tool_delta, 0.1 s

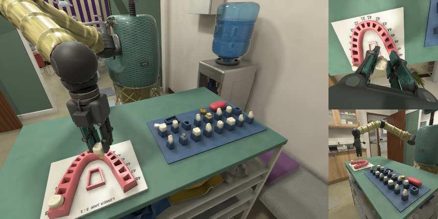R -190 327 342, 0 100 0, 100 0 -6, 28. Base. Camera 478, -1 54 84, 100 2 0

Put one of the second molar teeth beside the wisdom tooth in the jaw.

R469457500501499490493 B500500500
